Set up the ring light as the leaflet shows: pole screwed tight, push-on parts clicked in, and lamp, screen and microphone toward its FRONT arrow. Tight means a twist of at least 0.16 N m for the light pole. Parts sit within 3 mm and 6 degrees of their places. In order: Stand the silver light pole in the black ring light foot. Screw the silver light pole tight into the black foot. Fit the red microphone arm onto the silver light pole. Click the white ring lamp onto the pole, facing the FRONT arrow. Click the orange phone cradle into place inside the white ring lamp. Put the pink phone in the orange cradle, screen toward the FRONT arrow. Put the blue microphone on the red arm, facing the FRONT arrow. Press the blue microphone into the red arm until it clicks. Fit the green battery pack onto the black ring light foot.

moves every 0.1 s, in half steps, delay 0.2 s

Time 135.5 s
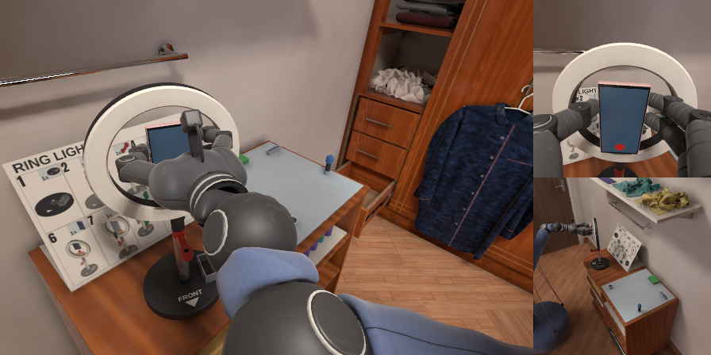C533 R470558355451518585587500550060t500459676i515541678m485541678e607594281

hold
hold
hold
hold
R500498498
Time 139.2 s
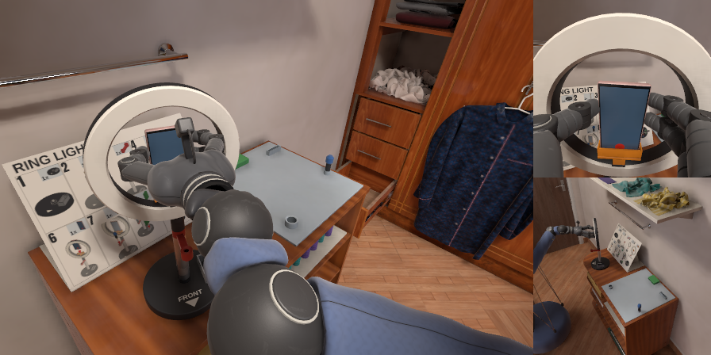C533 R467564362451518586587500549060t500459676i515541678m485541678e606594284

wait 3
Rt500523494i500482497m500482497
Rt500510498i500492499m500492499
Rt500499500i500501500m500501500
Rt500498500i500501500m500502500
Rt500498500i500503500m500503500
Rt500497500i500504500m500503500
Rt500491500i500508500m500507500
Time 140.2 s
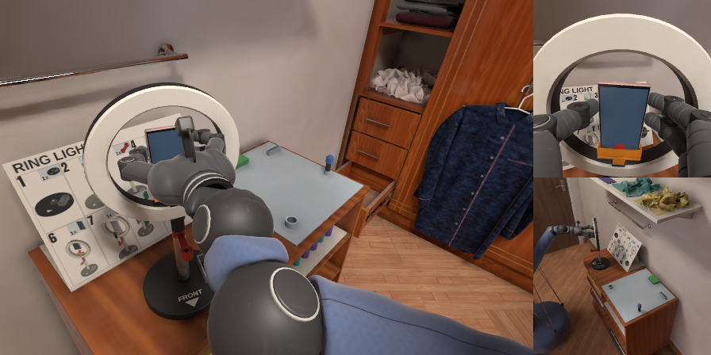C533 R467564363451518586587500549065t500456676i515544678m485544678e606594284

Rt500492500i500506500m500506500
hold
hold
hold
hold
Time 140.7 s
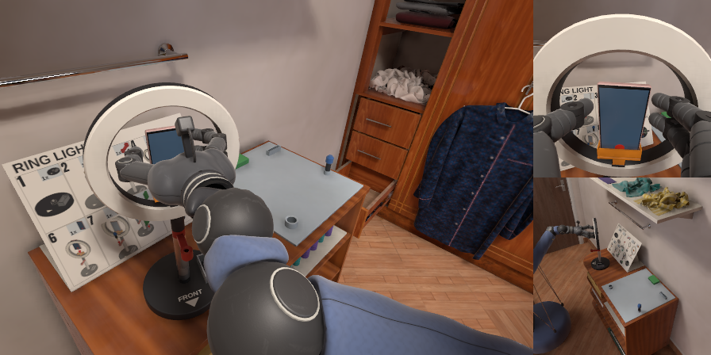C533 R467564363451518586587500549080t500448676i515550678m485550678e606594284

hold
R505496488
R511494477
R520490459
R527488447
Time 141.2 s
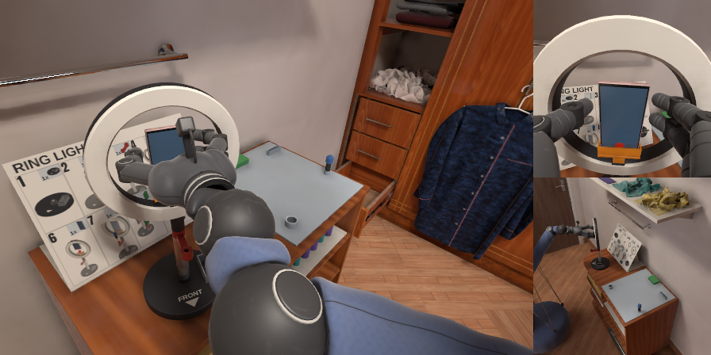C533 R468564361451518585587500550080t500448676i515550678m485550678e607594282

R529486444e520500463
R527488447
R520490461e516496459
R513494475e510494457
R507496484
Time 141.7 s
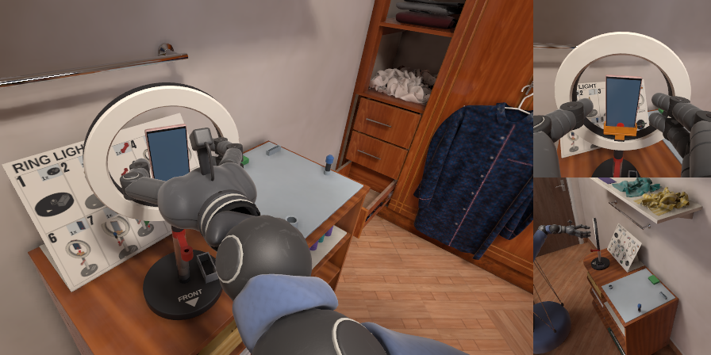C533 R475561348451518585587500550080t500448676i515550678m485550678e613593272

hold
hold
hold
hold
B500500501
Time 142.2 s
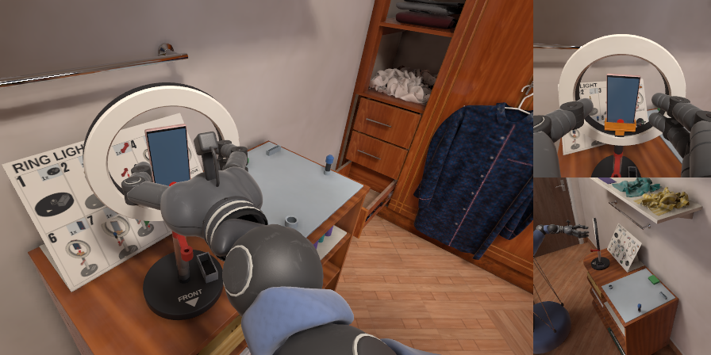C533 R476561347451518586587500549080t500448676i515550678m485550678e614593268

B500498510
B500495527
B500493544
B500491556
B499490561
B499490560
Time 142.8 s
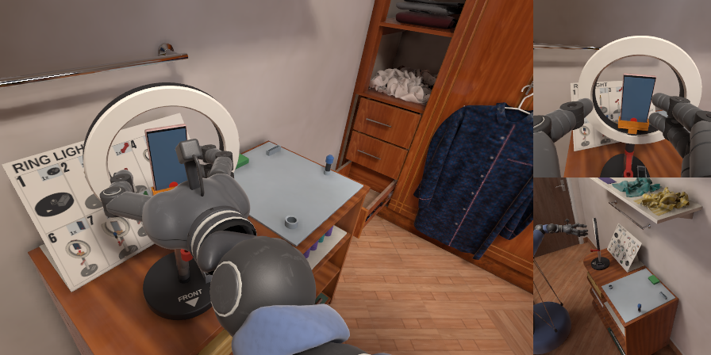C533 R468561337443518581582500558080t500448676i515550678m485550678e612593274

B500491551
B500494537
B500497518
hold
hold
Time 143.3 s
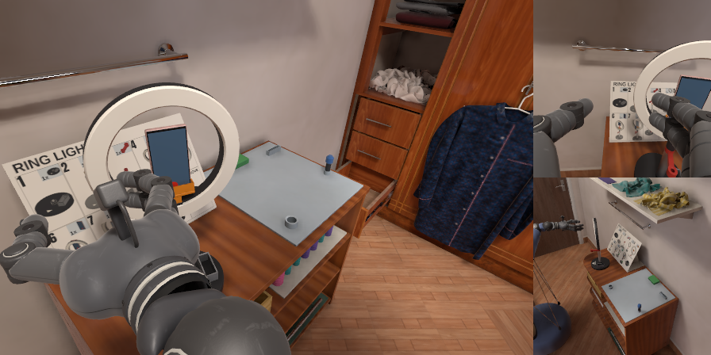C533 R454561318430518569570500571080t500448676i515550678m485550678e608593280

B500500500
R500506498e500508500
R500522498e500524500
R500536498e500538500
R500542498e500544502
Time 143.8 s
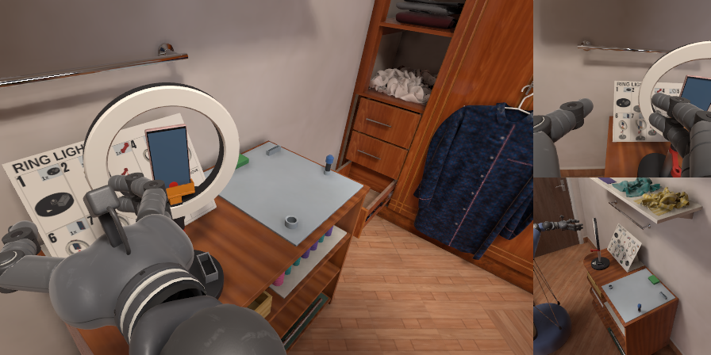C533 R454561317430518569570500571080t500448676i515550678m485550678e608594280

R500540496e500544502
R502530496e498538500
R502514496
hold
hold
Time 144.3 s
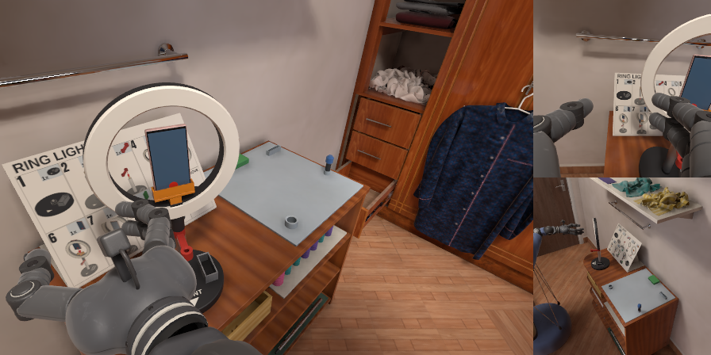C533 R454572317430518569570500571080t500448676i515550678m485550678e608605280

R500500498
hold
Rt500504500i500497500m500497500
R510500505504498496500t500512500i500488500m500488500
R521502515510494493500t500512500m500488500
R538506528517486489500t500512500i500488500m500488500
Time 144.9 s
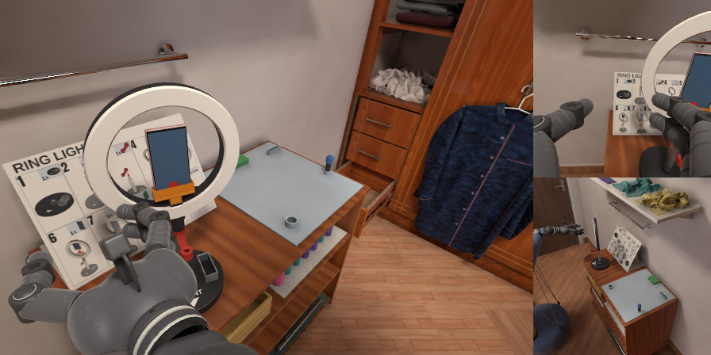C533 R454572317430518569570499572077t500450676i515549678m485549678e609605281

R554510543523482485500t500502500i500498500m500498500
R571514558531476480500t500509499i500493499m500493499e627488599
R582514569540472474500t500501500i500499500m500499500e660472579
R590516573544470470500t500509499i500493499m500493499e679456560
R592516577546468471500t500500501i500499501m500499501e677442550
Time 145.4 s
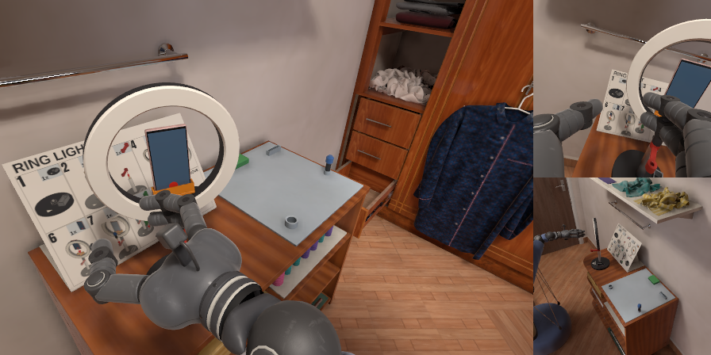C533 R468576329422516560556474579049t500464676i515536678m485535678e637602302

R592518579546468469500t500506499i500496499m500495499e670432548
R592516581546470469500t500497501i500501501m500501501e654424545
R589514583548472469500e636422538
R589516585548474469500e619424529
R587516585548476469500e599430516
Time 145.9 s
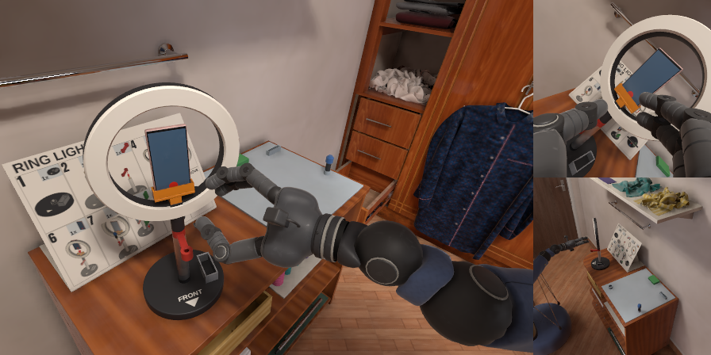C533 R492580351412519543519430569043t500467676i515533678m485532678e679585313

R585514587548476469500e582436509
R585512589550478467500e578428542
R583512589550482467500
R579512593552484469500
R577514594552484469500
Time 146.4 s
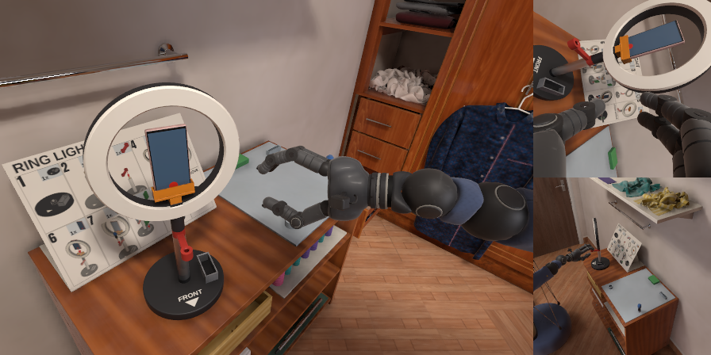C533 R516584375410528534482406530046t500465677i515534678m485533678e702565323

R575514596548484469500
R571516596544486468500
R568522600542486468500
R566526600538486468500
R564526602536486468500e520414571
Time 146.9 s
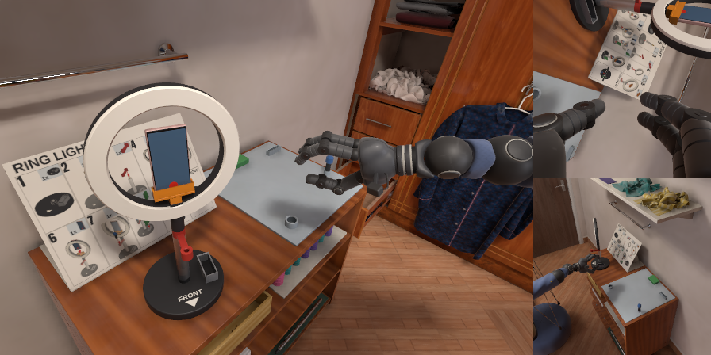C533 R537589401415539535454413483046t500465677i515534678m485533678e716539345

R562528602532486466500
R560532602530486466500
R558534603528486468500
R556534603526486467500e492476536
R554534603524486467500e486482537
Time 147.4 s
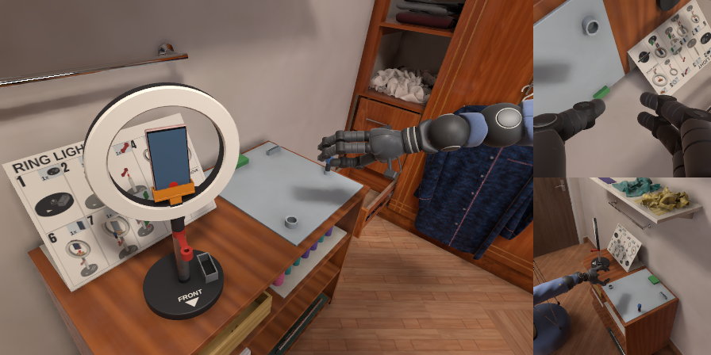C533 R553597426422551536438437454046t500465677i515534678m485533678e719522360

R554536601524488465500e482494533
R554536603522488465500e478494539
R554540603520488465500
R550538603518488467500
R540542600518490469500
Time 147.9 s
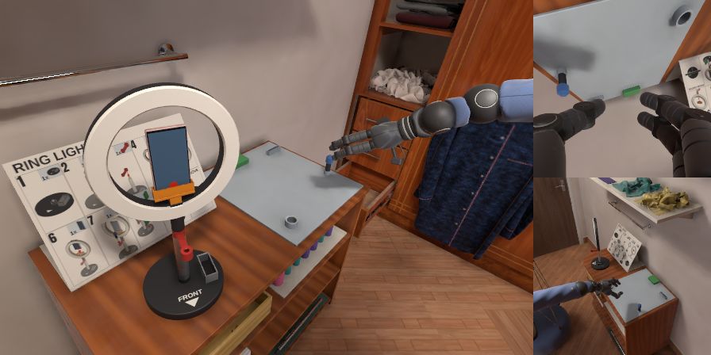C533 R568608455434564539432470434046t500465677i515534678m485533678e715517370

R531548594516490471500
R510550577511494479500e446482571
R491548556507498488500e444486567
R484536531502500494500e455496548
R485522515
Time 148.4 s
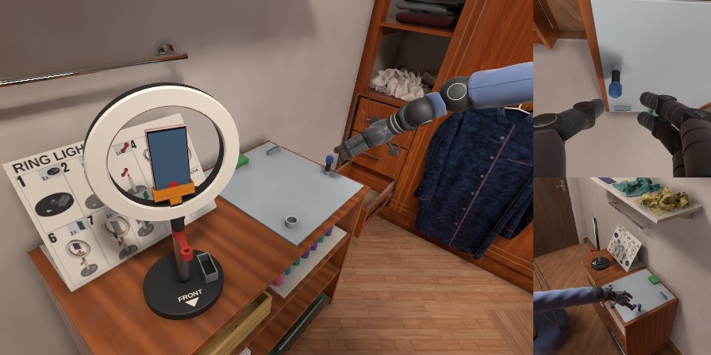C533 R577623483448574543435498424046t500465677i515534678m485533678e702508392

R492510504
hold
hold
hold
hold
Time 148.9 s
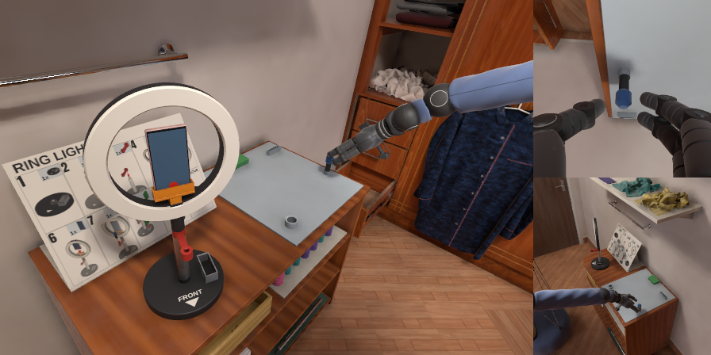C533 R575628487449574543435500424046t500465677i515534678m485533678e698509395

R498496496
hold
hold
hold
R498502500502500500500
R494510504504498500500
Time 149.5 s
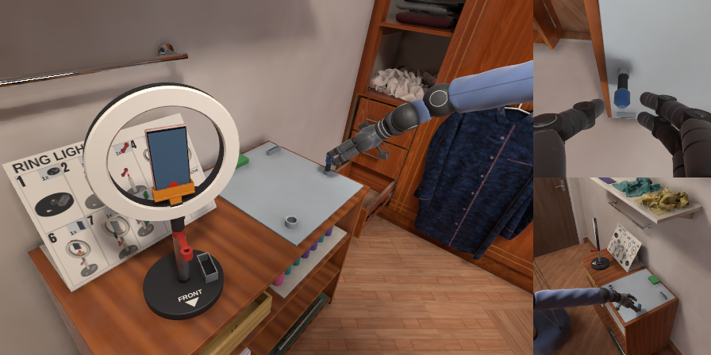C533 R574628487449574543435500424046t500465677i515534678m485533678e698509395

R487518509
R481522515
R483520513
R488514507
R494506502
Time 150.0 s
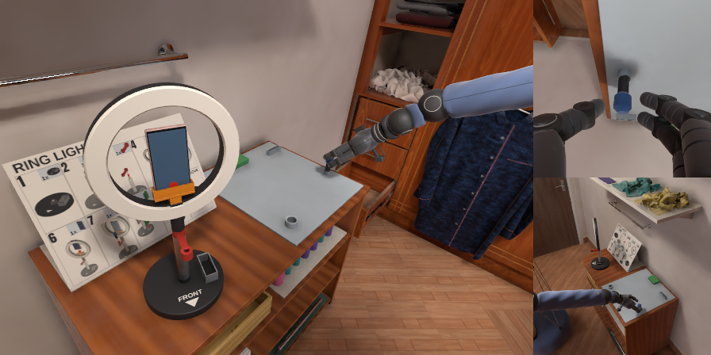C533 R571633489448574544436501423046t500465677i515534678m485533678e694517396

hold
hold
hold
hold
Rt500509500i500491500m500491500
Rt500512500i500487500m500487500
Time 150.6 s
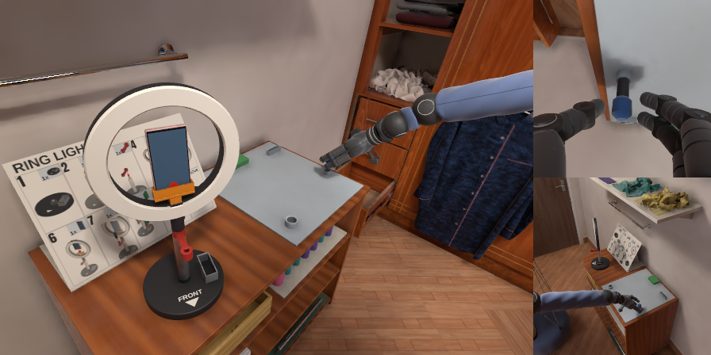C533 R570635490448574544436501423046t500465677i515534678m485533678e693518396

Rt500512500i500487500m500487500
Rt500503499i500497499m500497499
Rt500512496i500491497m500490497
Rt500522491i500483494m500484494
Rt500528487i500478491m500478491
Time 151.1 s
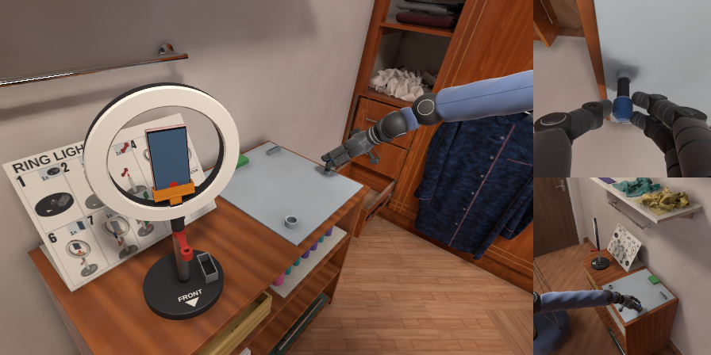C533 R570635490448574544436501423022t500477676i515522678m485521678e693518396

Rt500526488
R500490498t500526488i500478491m500479491
R500484498
R500474498
R500464498
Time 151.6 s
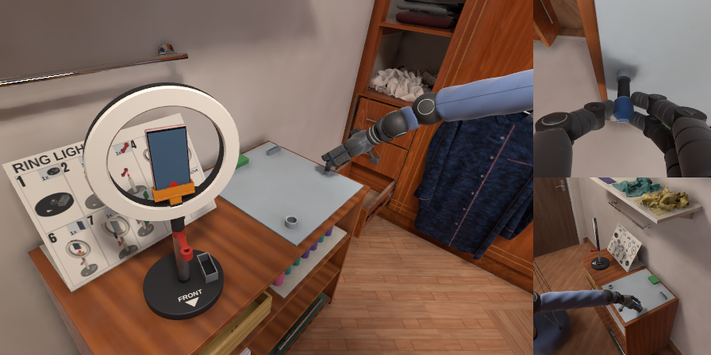C533 R570634490449574544436501423018t500480675i515521677m485520677e693517396

R500462498
R502472496
R500480498
hold
hold
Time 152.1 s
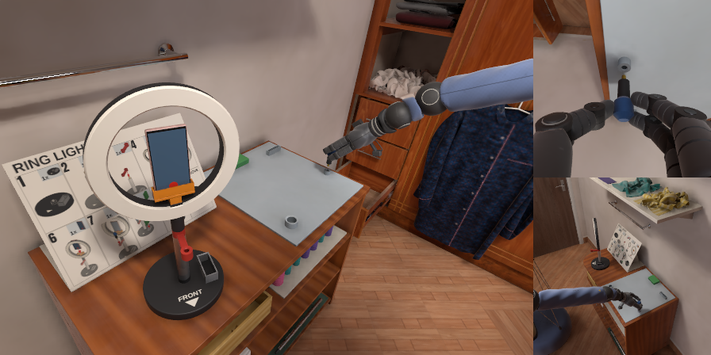C533 R570627490449574544436501423018t500480675i515521677m485520677e695512397

hold
hold
hold
R502494498
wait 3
R493492488
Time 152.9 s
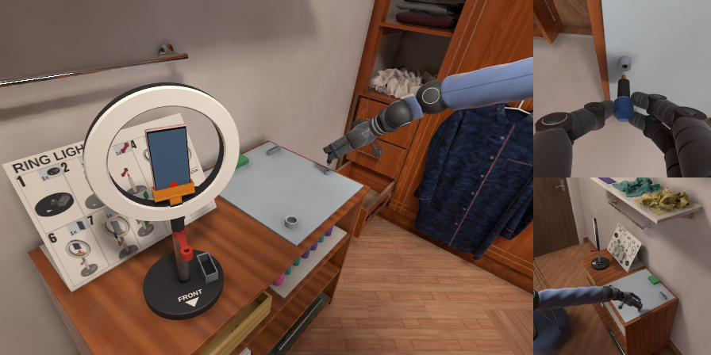C533 R570627490448574544436501423018t500480675i515521677m485520677e695511397

R483488475500498500500
R472482458500496502500
R461476442498492502500
R450472423498490502500
R441466411498488502500
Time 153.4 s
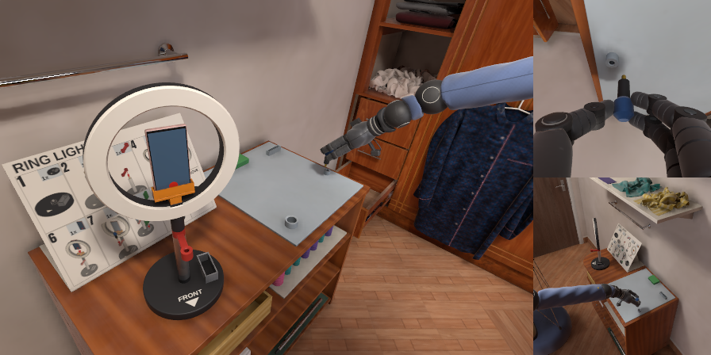C533 R564624482447574542438500421018t500480675i515521677m485520677e695510397

R437464402498488502500
R436464398496488502500e494494508
R436466394496488502500
R438464394496486502500
R440464392496486500500
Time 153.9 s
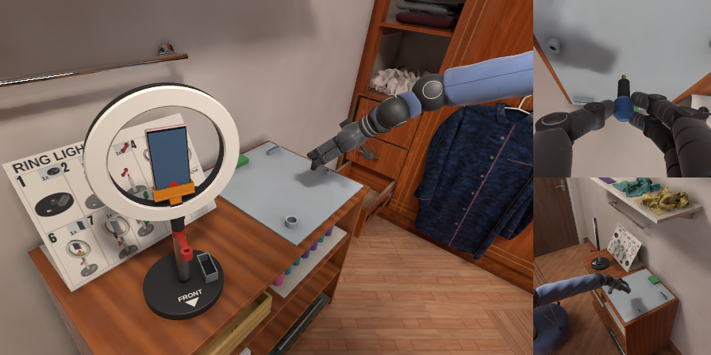C533 R547616456442574534446497416018t500480675i515521677m485520677e695509398

R442466391494488500500
R444466391494488500500
R448468389494488500500
R452468387494488498500
R454470383494490498500
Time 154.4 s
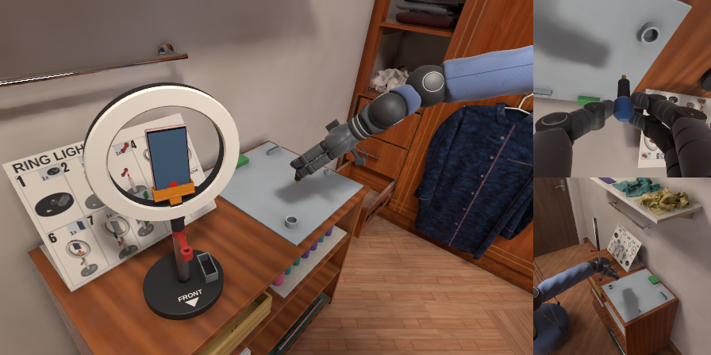C533 R532607427439575525456494411018t500480675i515521677m485520677e691512400

R457470381494490498500
R461472382492490496500
R458472383494490496500
R454472387494490496500
R450472397496490496500
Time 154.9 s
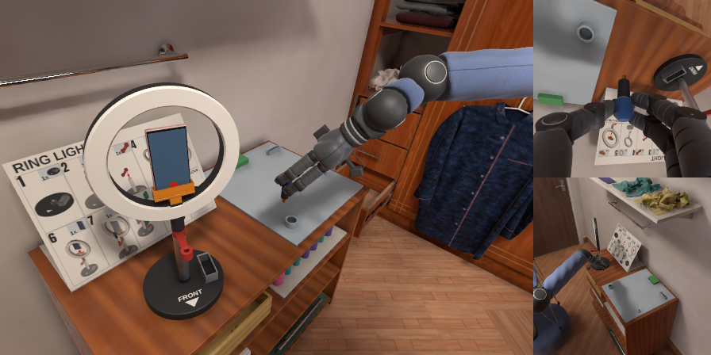C533 R520600396440578516463491407018t500480675i515521677m485520677e682525401

R447470407498492498500
R445472415498492498500
R442472421500492498500
R440472427502492498500
R436470430502494498500
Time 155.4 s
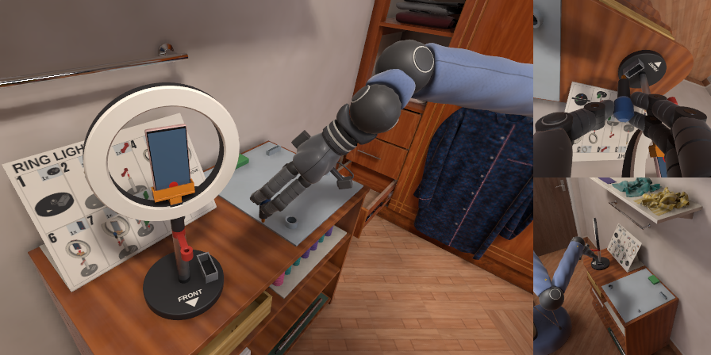C533 R506593371440579511470491405018t500480675i515521677m485520677e659544402

R432470434504494500500
R427470438504494500500
R421468439506492500500
R419474447506494500500
R430500466506496500500e409500509
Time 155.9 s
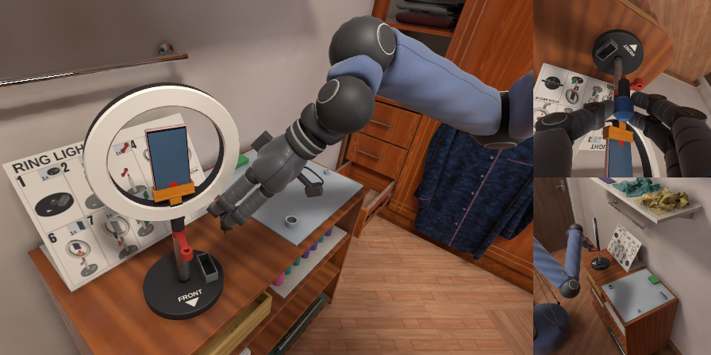C533 R487585354439578510476494403018t500480675i515521677m485520677e622557403

R449522485504496500500e467478520
R474528501e513474519
R492522506e532490506
R498510504e528498498
hold
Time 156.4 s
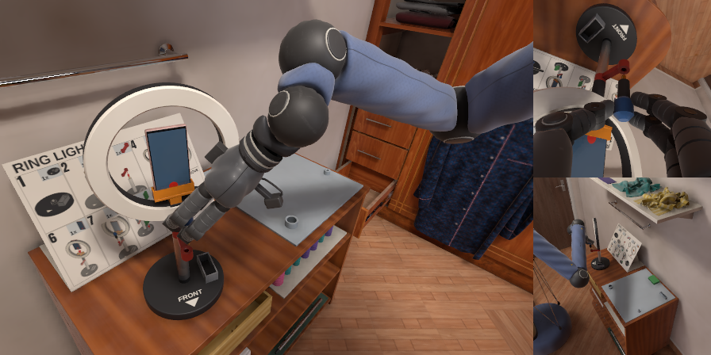C533 R475590351438578511479497402018t500480675i515521677m485520677e610555406

hold
hold
hold
hold
R502498494502500502500
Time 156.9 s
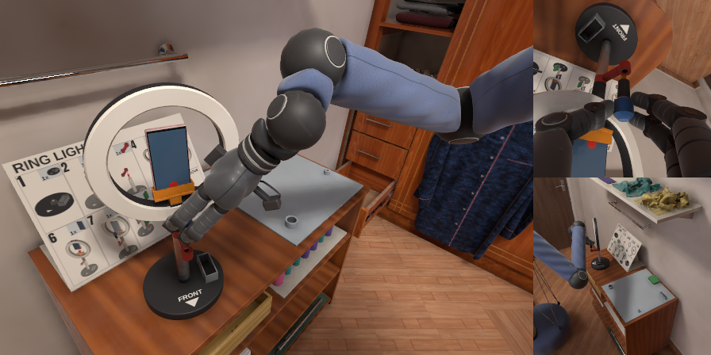C533 R474591351438578511479497402018t500480675i515521677m485520677e611555406

R500498492504500504500
R500502492
R500504496
R500506498
R500508498
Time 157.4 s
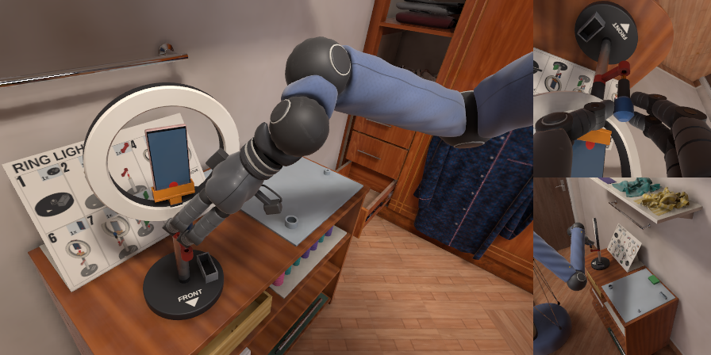C533 R474592350437577512479498402018t500480675i515521677m485520677e614557404

R500508496
R502506496
R502506496
R500506496
R500506498
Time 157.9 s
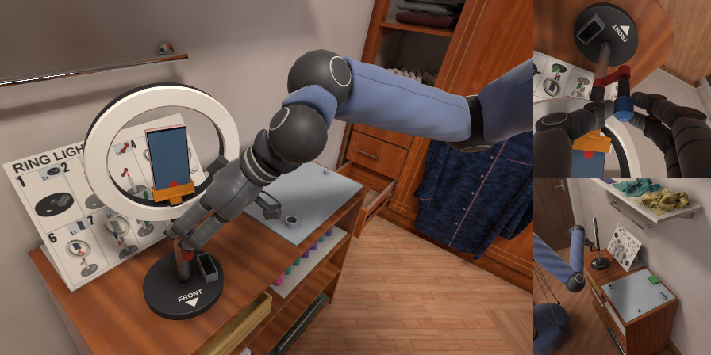C533 R475594350437577512479498402018t500480675i515521677m485520677e617559403

R500506498
hold
hold
hold
hold
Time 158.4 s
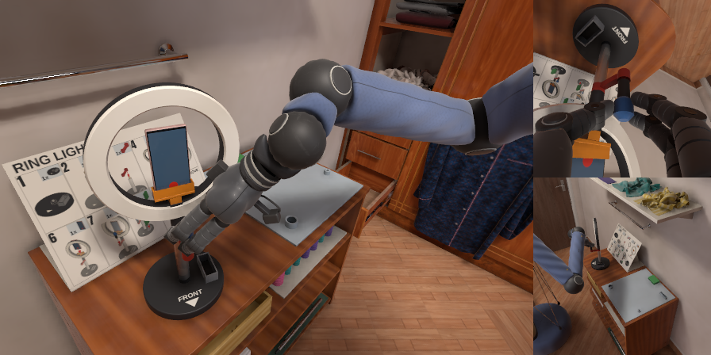C533 R474596350437577512479498402018t500480675i515521677m485520677e619559402

hold
R500498496
hold
R500498496
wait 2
Rt500517494i500485495m500486495
Rt500504499i500496499m500496499
Rt500499500i500501500m500501500
Rt500498500i500502500m500502500
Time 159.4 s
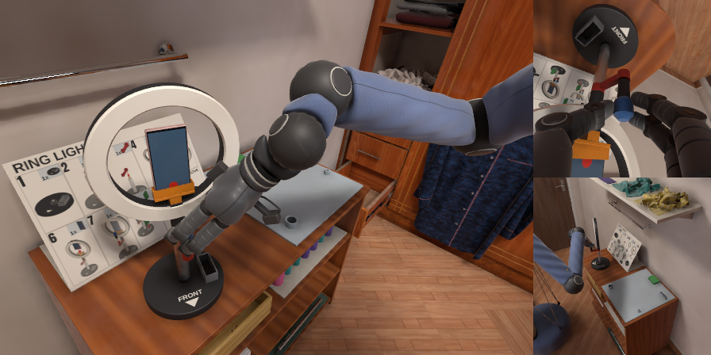C533 R474596350437577512479498402019t500479676i515521678m485520677e619560402

Rt500497500i500503500m500503500
Rt500495500i500505500m500506500
Rt500493500i500507500m500507500
Rt500495500i500505500
hold
hold
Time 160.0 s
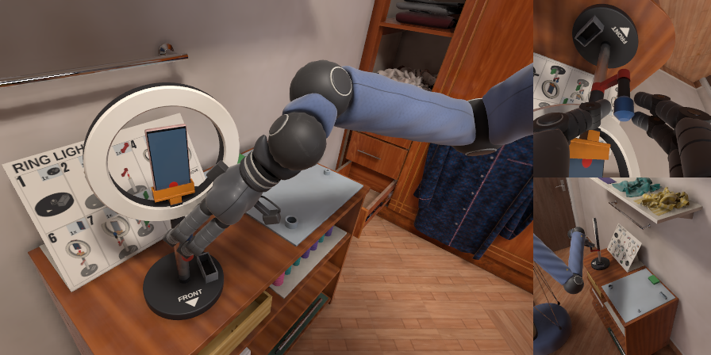C533 R474596350437577512479498402034t500471676i515528678m485527678e619560402

Rt500499500
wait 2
R510486495
R520474493
R535456490502500500500
R543448486502498500500t500495500i500505500m500505500
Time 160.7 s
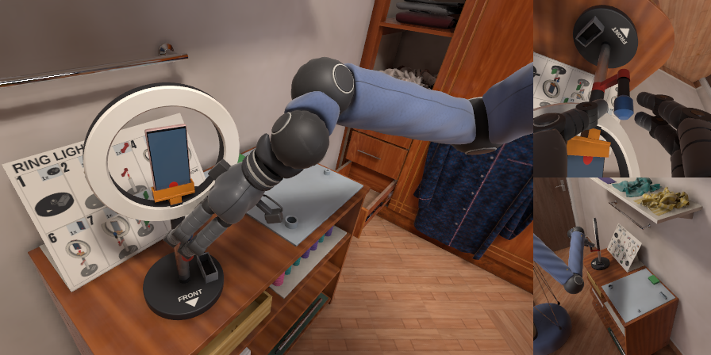C533 R476595350437577512479498402038t500469676i515529678m485529678e619559402

R535466486508494502500t500487500i500513500m500514500e521470521
R521492487512492505500t500480500i500521500m500521500e548482507
R513504487514490505500t500476500i500524500m500524500e566492496
R511506487516488505500e581506483
R511506489516488507500e592516465
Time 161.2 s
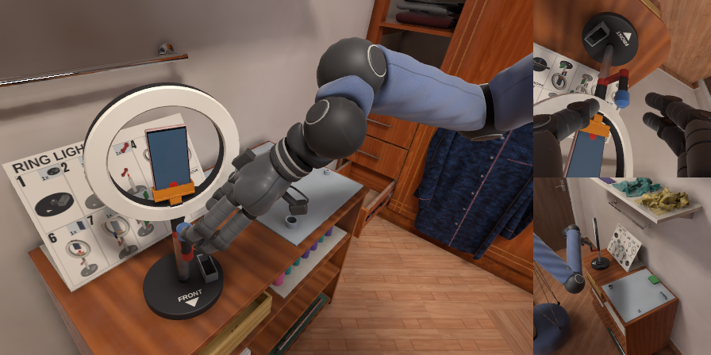C533 R484588347434574514485505401077t500449677i515549678m485549678e625553406

R511506489514490507500e596522459
R509508490516490507500e589516457
R506512492516488507500e576510462
R504516494516488507500e562510467
R502516494518488507500e548510473
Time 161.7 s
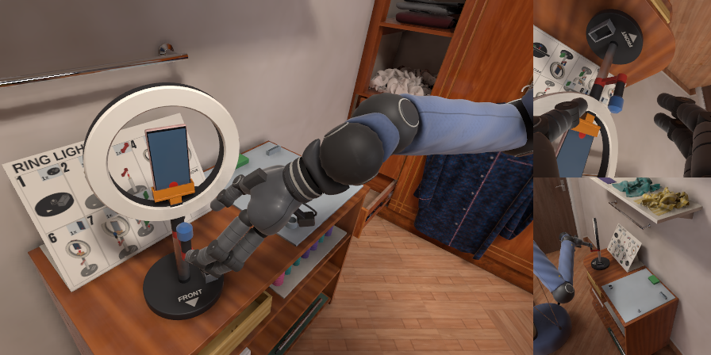C533 R487592345429569516495518402095t500440676i515558678m485558678e643558397

R504516494518488507500e535506478
R504518494518490507500e529504484
R506518492522486507500e520498493
R513522491534478506500e512490505
R515524491542474506500e512492503
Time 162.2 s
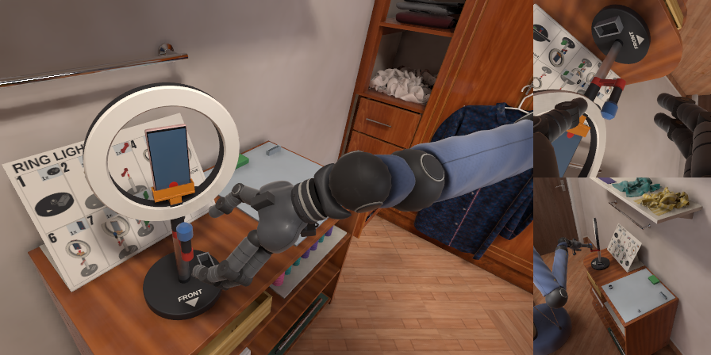C533 R488597344424563518505534406096t500440676i515558678m485558678e650559393

R512518493544480506500e507510490
R510510495542486508500e495520482
R506506494543490510500e489526479
R506508494551492513500
R506510494559492515500e509546444
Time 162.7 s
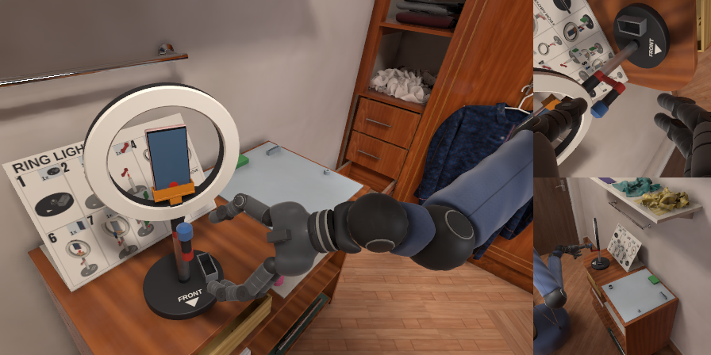C533 R490601343417551524517564425096t500440676i515558678m485558678e650561392

R506510492563492520500e513538449
R506508492563492522500e510528459
R504508494561494519500e502520472
R498508498557494519500e486512491
R476506507545494517500e470512502
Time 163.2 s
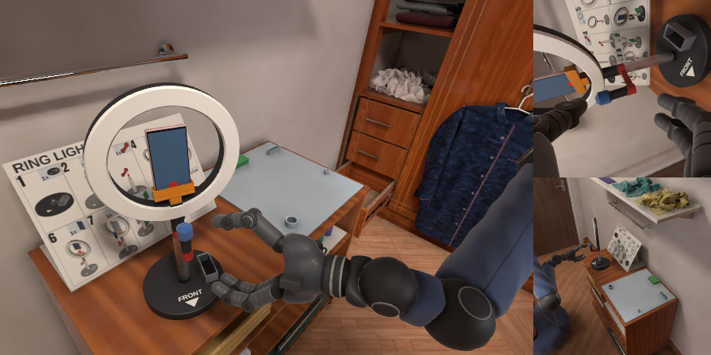C533 R492603342409517537508597476096t500440676i515558678m485558678e651571379

R457504514531496512500e464512504
R455500515516498505500
R467498510
R484496503500500500500
hold
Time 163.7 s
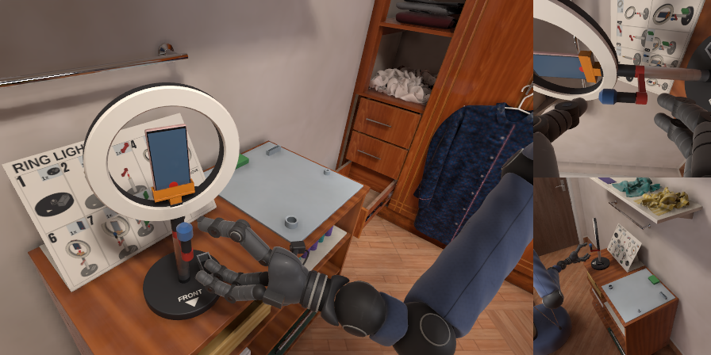C533 R484604346407499536499600501096t500440676i515558678m485558678e644574379

hold
hold
hold
R492498502
R484496505
R475496509
